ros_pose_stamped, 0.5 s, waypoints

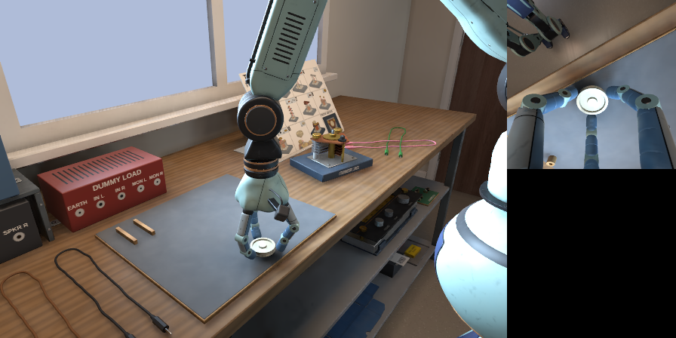R 323 235 833, 0 0 -100, 83 55 0, 50, tips 0 -32 147, 29 17 146, -29 17 146. Base. Camera -57 641 1234, 64 -65 -40, -72 -69 -3
pose: {position: {x: 0.3232, y: 0.2355, z: 0.8333}, orientation: {x: -0.473, y: -0.881, z: 0.002, w: 0.001}}
gripper: {position: 0.0503}
thumb: {thumb_x: 0.0000, thumb_y: -0.0324, thumb_z: 0.1466}
index: {index_x: 0.0291, index_y: 0.0168, index_z: 0.1464}
middle: {middle_x: -0.0290, middle_y: 0.0168, middle_z: 0.1464}
base: {forward: 0.0000, left: 0.0000, turn_left: 0.000}

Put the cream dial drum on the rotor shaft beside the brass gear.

gripper: {position: 0.0279}
thumb: {thumb_x: 0.0000, thumb_y: -0.0145, thumb_z: 0.1410}
index: {index_x: 0.0083, index_y: 0.0052, index_z: 0.1390}
middle: {middle_x: -0.0094, middle_y: 0.0046, middle_z: 0.1387}
base: {forward: -0.0001, left: -0.0001, turn_left: 0.000}
